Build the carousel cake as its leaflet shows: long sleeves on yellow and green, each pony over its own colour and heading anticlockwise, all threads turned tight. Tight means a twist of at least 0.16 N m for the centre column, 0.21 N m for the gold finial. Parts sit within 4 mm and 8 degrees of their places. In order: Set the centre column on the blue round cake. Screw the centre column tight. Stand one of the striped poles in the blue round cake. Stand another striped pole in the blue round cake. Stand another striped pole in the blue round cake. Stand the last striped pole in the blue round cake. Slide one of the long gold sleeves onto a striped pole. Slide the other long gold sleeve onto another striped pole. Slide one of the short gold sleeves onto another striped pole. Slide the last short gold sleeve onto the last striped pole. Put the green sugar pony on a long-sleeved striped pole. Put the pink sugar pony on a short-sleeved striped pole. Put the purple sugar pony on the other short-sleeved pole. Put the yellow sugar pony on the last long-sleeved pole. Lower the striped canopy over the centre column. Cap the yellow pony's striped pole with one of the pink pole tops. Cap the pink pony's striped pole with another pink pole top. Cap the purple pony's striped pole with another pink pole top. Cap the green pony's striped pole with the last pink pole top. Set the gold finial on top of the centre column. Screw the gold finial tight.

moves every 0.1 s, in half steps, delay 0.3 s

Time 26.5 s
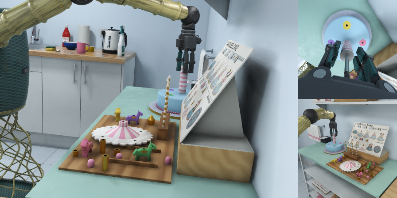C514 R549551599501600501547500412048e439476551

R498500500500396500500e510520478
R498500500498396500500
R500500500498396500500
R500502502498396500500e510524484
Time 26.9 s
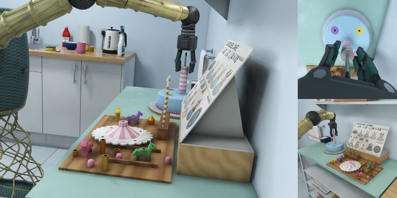C514 R549551599501600501596500472048e441480547

R500500502500394500500
R500500500500394500500
R500500500498396500500
R498500502498396500500e508522488
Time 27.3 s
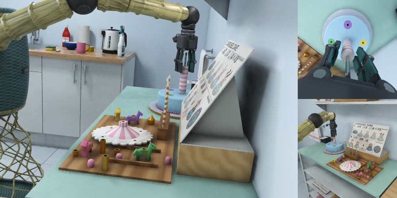C514 R549551600501600500587499549048e443484543

R500500500500396500500
R500502498500402500500
R500498500500440500500
R498498502500480500500
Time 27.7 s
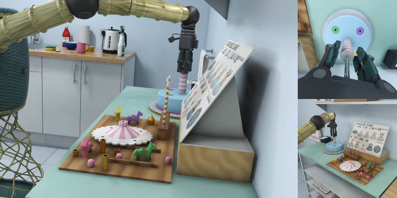C514 R549551599500600500516500599049e444490539

hold
R500500500500500500460
R500500500500500500460
R500500502500500500460
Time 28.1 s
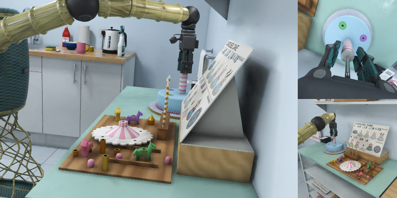C514 R549551599501600500489500599048e445490538

R500498502500500500463
hold
hold
hold
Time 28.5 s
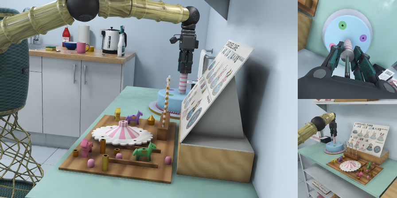C514 R549551599500600501488499599032e445490538

hold
R500500500500544500500e500496502
R500500500500590500500
R500500500500604500500
R500500500500604500500e494486510
R500500500500604500500
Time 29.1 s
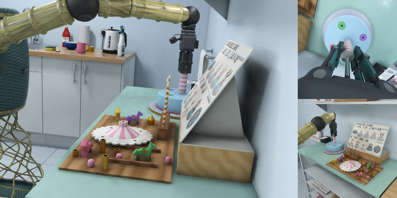C514 R549551599500600501502499600032e445490539

R500498500502606500500
R500498500502606500500e494480512
R500498500500606500500
R500498500500604500500
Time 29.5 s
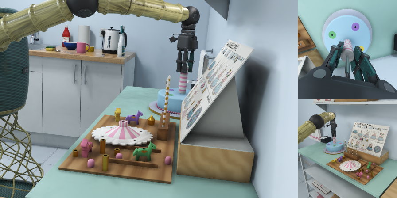C514 R549551599500600500579500561032e443485542

R500498500500604500500e492484514
R500498500500606500500
R500498500500606500500
R500498500500604500500
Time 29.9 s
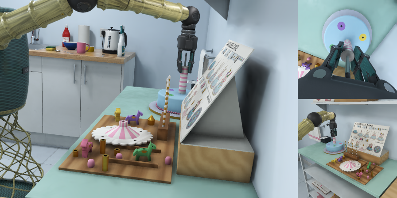C514 R549551599500600501599500486032e442481545

R500498500500604500500e492482520
R500498500500606500500
R500498500500606500500
R500498502500606500500e492486524
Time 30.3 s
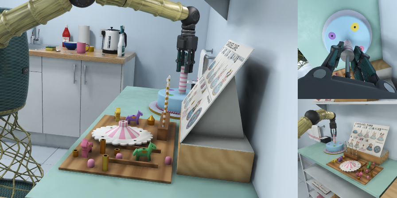C514 R549551599500600501567500425032e440478549

R500498502500604500500
R500498500502604500500
R500498500502606500500
R500498502502604498500
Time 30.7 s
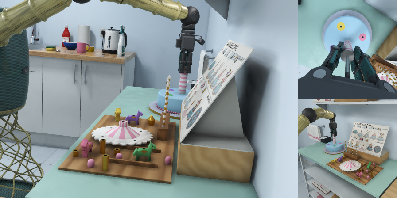C514 R549551599500600500492500400032e439474554

R500498502500604498500e491484530
R500498502500606498500
R500498502500606498500
R500498502500604498500
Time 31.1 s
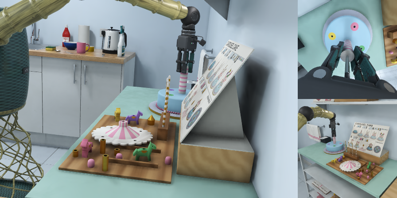C514 R549551599500600500423500436032e437471561

R500498502500604498500e491490532
R500498502500604498500
R500498502500598500517
R500498502500560500500
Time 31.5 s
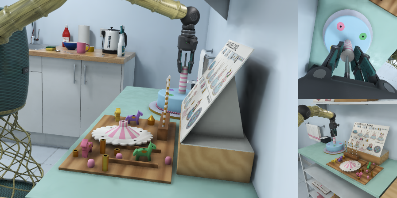C514 R549551599500600500401500510032e435468569

R500498500500520498500
hold
hold
hold
